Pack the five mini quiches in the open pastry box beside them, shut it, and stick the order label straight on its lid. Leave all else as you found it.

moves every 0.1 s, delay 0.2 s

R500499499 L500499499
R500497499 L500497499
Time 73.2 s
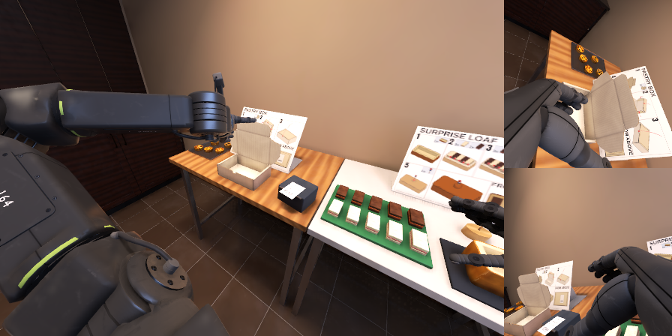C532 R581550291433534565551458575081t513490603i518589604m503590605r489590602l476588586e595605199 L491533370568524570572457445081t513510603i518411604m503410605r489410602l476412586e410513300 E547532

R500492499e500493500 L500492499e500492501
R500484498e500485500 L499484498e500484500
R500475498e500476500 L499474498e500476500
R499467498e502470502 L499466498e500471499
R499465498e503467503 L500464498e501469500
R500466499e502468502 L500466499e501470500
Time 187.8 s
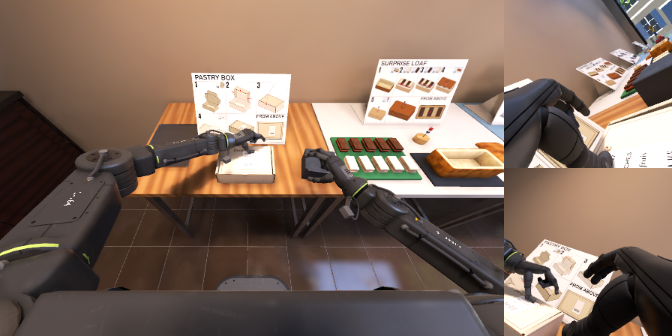C553 R543596328440561551488429570060t512503605i520576605m505576605r491533556l482533550e619582231 L504618373561576520434564460034t513493601i512430605m506463562r491466555l482467550e419570303 E500553

L489503477t497509499
L493503473t500510500
L496503470t503510500
L498503469t505510501
L499503469t506510500
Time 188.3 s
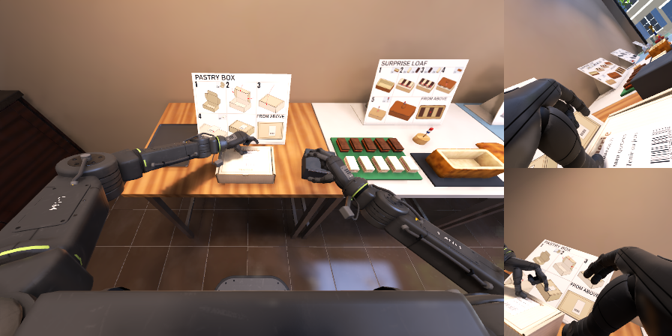C553 R543596328440561551488429570060t512503605i520576605m505576605r491533556l482533550e619582231 L498618368561576521434564460033t505492600i512430605m506463562r491466555l482467550e412570299 E500553

L500503469t506510500
L500501469t507511500
L500498470t506510500
L499485475t505510500
L495472482500499499500t504508500
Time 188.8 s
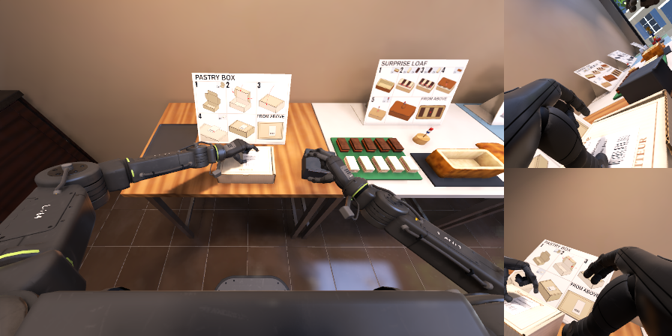C553 R543596328440561551488429570060t512503605i520576605m505576605r491533556l482533550e619582231 L498618357561576521434564461035t510493601i512430605m506463562r491466555l482467550e405572294 E500553

L483463485499496497500t502504500
L467462484498492494500t498493503
L450468481497487492500t497490503
L438474478497484490500
L431479477497483490500
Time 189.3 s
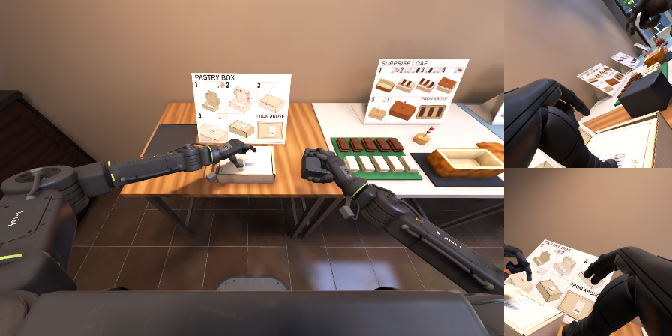C553 R543596327440561551488430570060t512503605i520576605m505576605r491533556l482533550e619582231 L494609350562575523437565458042t515501602i512430605m506463562r491466555l482467550e396569288 E500553

L428481477497482490500
L427482477496482490500
L428483477496481489500
L429483477496482489500
L433484478497482490500
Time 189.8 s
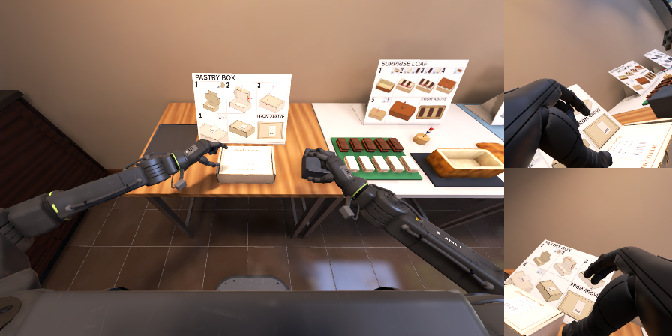C553 R543596328440561551487429570060t512503605i520576605m505576605r491533556l482533550e619582231 L473601343565569532454569444034t513493604i512430605m506463562r491466555l482467550e380571264 E500553

L444486482498485492500
L458490486498489495500
L474494491499493497500
hold
L494498498
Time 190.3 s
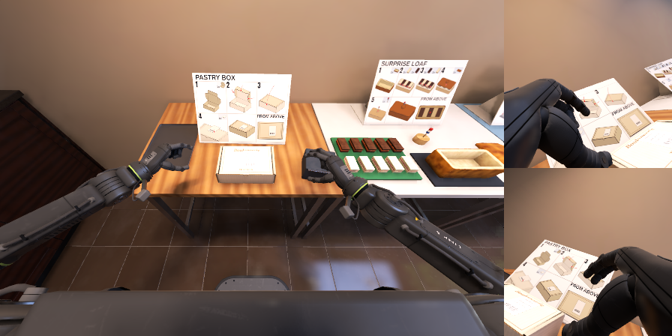C553 R543596328440561551487429570060t512503605i520576605m505576605r491533556l482533550e619582232 L448594336565562544477571433034t513492604i512430605m506463562r491466555l482467550e374569240 E500553

hold
hold
hold
hold
hold
